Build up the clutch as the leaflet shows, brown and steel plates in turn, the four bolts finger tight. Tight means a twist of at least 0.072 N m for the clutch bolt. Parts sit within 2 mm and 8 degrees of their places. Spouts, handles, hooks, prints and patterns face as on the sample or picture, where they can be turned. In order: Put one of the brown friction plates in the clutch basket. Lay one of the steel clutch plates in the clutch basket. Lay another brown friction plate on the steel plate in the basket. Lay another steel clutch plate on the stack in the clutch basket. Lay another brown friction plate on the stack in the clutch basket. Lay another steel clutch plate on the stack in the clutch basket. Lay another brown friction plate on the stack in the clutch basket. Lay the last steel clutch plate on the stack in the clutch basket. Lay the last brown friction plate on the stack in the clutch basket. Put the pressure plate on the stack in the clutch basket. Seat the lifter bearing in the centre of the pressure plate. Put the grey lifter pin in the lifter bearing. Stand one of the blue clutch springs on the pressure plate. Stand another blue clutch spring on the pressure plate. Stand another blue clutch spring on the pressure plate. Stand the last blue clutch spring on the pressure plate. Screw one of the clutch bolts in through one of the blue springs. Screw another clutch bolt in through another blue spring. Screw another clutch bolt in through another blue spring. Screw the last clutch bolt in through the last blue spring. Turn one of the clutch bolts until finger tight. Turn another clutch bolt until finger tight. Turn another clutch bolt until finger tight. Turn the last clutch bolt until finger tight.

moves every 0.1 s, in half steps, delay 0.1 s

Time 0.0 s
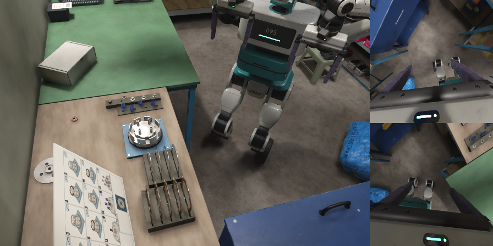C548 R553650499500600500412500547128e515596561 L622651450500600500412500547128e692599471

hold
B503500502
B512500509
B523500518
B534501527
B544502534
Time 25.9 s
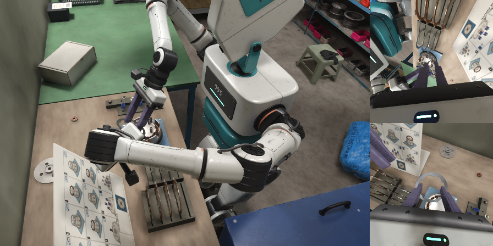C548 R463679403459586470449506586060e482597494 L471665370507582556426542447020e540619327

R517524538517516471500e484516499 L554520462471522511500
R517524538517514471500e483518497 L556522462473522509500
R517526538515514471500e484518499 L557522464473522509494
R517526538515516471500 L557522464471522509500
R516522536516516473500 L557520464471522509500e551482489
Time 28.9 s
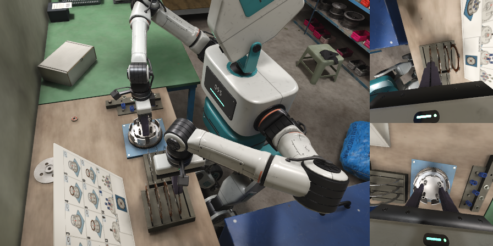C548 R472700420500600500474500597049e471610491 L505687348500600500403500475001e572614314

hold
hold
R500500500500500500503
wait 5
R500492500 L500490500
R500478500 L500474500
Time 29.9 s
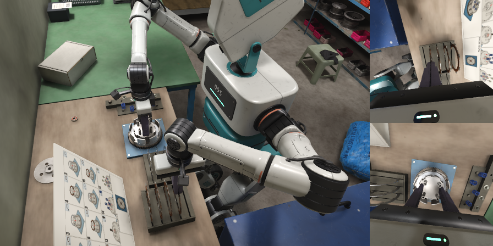C548 R472700420500600500474500597052e471610491 L505687348500600500403500475001e572614314

R498450500497496505500e517476513 L500444500
R494426499494492511500e526466522 L500418502500500500500
R489412498493488519500e531464527 L501402504502498500500
R485408496490484524496e534466531 L497402507504496499500
R485408494488480526500e534470533 L487416518511492496500
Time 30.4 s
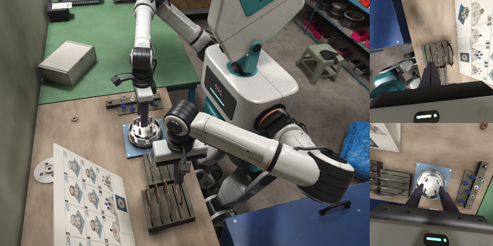C548 R470684419492600496469501595052e476604496 L505670349500600501403500474001e573609317

R485416493489478528500e532474531 L475434531519486493500
R485434484489480528500 L451462533523480490500
R487454474489482528500 L430486530527478489500
R490474465489482528500 L413502527529478489500
R491490461491480528500 L405508525527478491500
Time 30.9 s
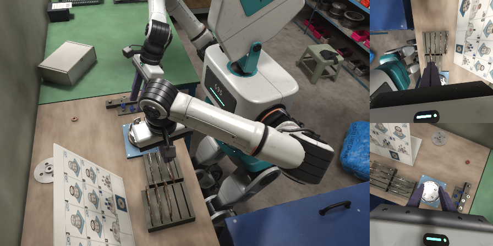C548 R466664416468593481451501587048e484597503 L494654356506598519408513462001e561605324

R493498461488480526500 L403510525527478491500
R493500461488480526500 L405510526527478491500
R493500461488480526500e510492496 L411510527527478491500
R493498461489480528500 L424510529527478491500
R493498461487480529500 L446510538527478491500
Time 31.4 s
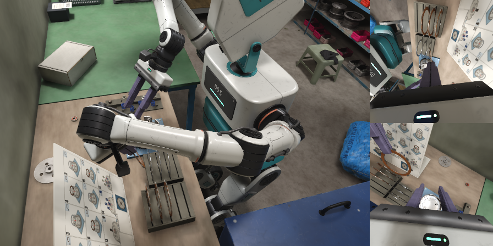C548 R464662405450579464436494576048e486595502 L469656363509588546420534450001e536615334

R496500462488482526500 L467508542527476491500e486524498
R498500464491484520500 L480508546529476491500e507516481
R500500467493488515500 L485510545527478493500
R500500478495492509500 L488510539523482494500
R500500488 L491506530517486495500
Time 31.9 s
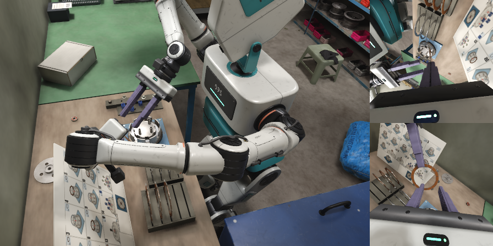C548 R463662394441562449427485566048e486594498 L459659375504572569435554447001e531623333

R501500496498500502500 L495502517510492496500
L499500506
R500500502500500500500
L500500500
hold
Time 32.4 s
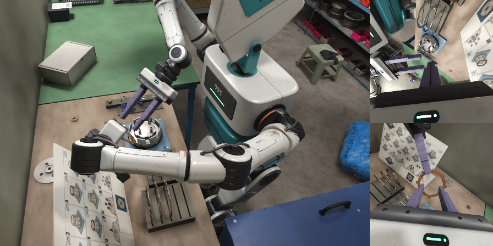C548 R463662393440561447426485566048e486594496 L458660380501566575441561447001e532625331

hold
R495502497
R490508492
R483518485
R476522480
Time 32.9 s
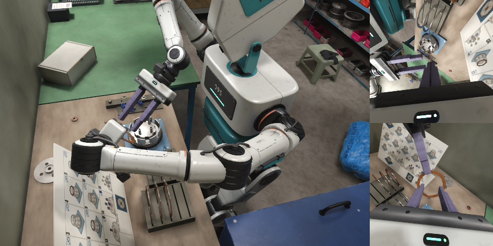C548 R462663392441561447426485566048e485595496 L458660380501566575441561447001e532624331

R478520479
R483516485
R491508493
R498502498500500502519
hold
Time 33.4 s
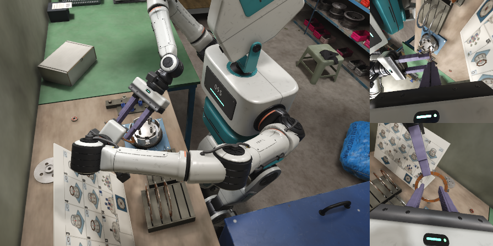C548 R457668388441561447426484566048e482597491 L458660380501566575441561447001e532624331

hold
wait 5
L500500500500500500519
hold
hold
hold
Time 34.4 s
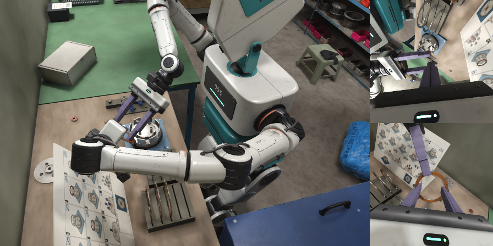C548 R457668388440560447426484565065e482597490 L458660380501566575441561447001e532625331

hold
hold
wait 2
R501504504
R499508508502500498500
R501514518503502493500e504498510
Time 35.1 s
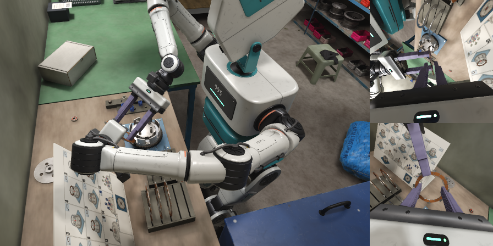C548 R457668388440561448426484566065e482597491 L458660380501566575441561447020e532625331

R507520527504508489500 L502502500498502500500
R512524532507514483500 L512506500492506503500
R514524532510518476500 L523510502485510505500
R516522532511520472500 L533514502479516508500
R518522533511520472500 L539518501475520510500
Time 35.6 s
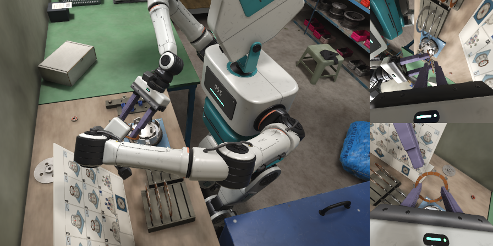C548 R460674396446573458432491573065e482597493 L461662380503572569436555446020e533623330

R516522534511520472500 L541522503471522509500
R516522534513520471500 L543522505471522509500
R516522534513520471500 L543522505471522509500
R516522532511520472500 L543522503471522511500
R516524534511520472500 L543522505471522511500e528464507
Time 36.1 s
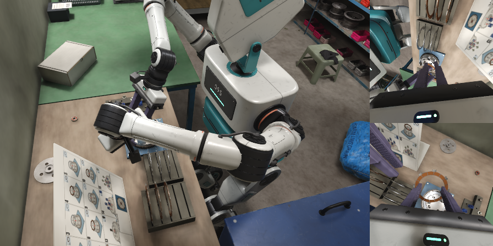C548 R465680406462590477446499584065e480599493 L473668381508589546420533449020e540614330

R516522534511520472500 L546522506473522509494
R516522534513520471500e489512498 L546522506473522509500
R516522532513520471500 L545524504473520509500
R516522532512520474500 L545524504473520509500
R513520530510518476500 L546524506473520509500
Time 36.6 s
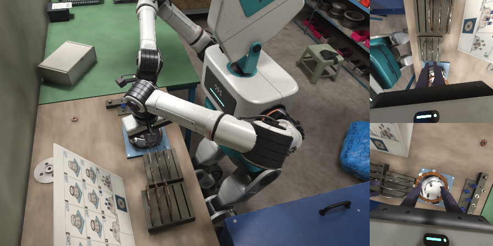C548 R469686415486599493464501593065e476604493 L486675382505598519409512461014e547606332

R512516524509514480500 L539522505475518508500
R509510517506510485500 L533518504481516507500
R504506510505506491500 L523512502489510504500
L511506502494506501500
hold
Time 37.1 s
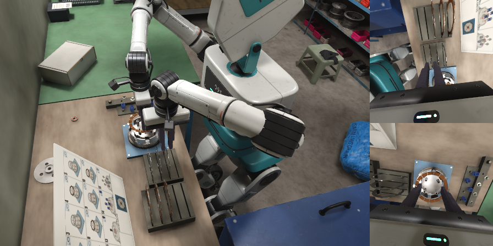C548 R471690420500600500474500596065e473608494 L495679383500600501404500473014e552600335

hold
R500500500
hold
L500502500
R500504500 L500506500
R502512500 L502512500e499496504
R502526500500498500500 L502524500
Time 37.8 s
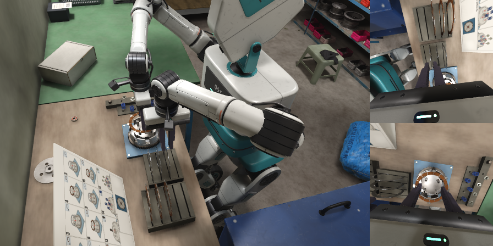C548 R471690420500600500474500596065e473608493 L495680384500600500403500474014e551600335

R502536500 L500534500
R502536500 L498534500
R500530500e495506497 L500526500
R500520502e500502498 L502514500
R500508500
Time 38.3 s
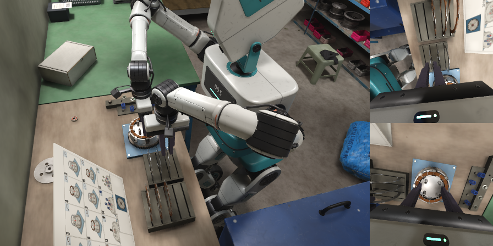C548 R472698420500600500473500596065e471610492 L495688384500600500403500474014e549601335

R500502500
R500500500500500500490 L498500500500500500486
hold
hold
hold
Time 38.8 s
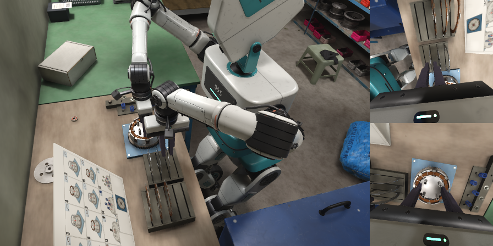C548 R472700420500600500473500596065e471610492 L495688384500600500403500474013e549602335

hold
hold
hold
hold
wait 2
R500492500 L502490500
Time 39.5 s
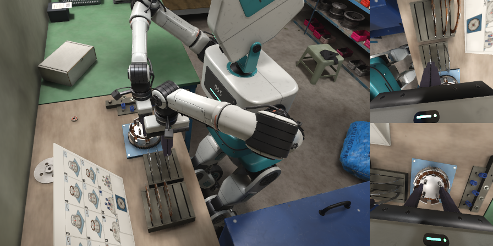C548 R472700420500600500473500596055e471610492 L495688384500600500403500474001e549601335

R500478500 L502474500
R496450499497498505500 L500444500
R493426497493494509500 L500416500e522476510
R489412498491490518500 L500402500500498500500e523474514
R485408496488488524494 L496400501502496500500e515480516
